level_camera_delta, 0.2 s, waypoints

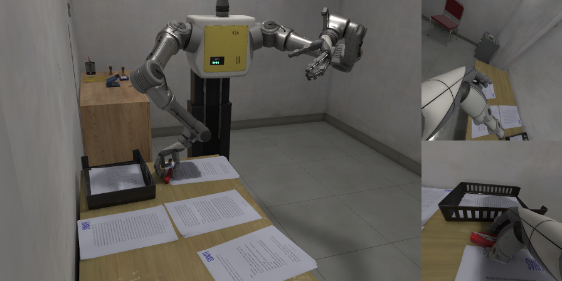R -170 747 1382, -4 88 -47, -100 -4 1, 27, tips 15 28 134, 26 71 135, 7 72 134, -11 44 64. L 308 235 1255, -89 41 -19, -34 -33 88, 104, tips 9 10 133, 25 -112 135, 6 -113 135, -11 -113 131. Camera 766, 1 39 92, 100 -2 0

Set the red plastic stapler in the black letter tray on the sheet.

R501494500500500500485t500511497i499494498m499496499r500501497 L500500500
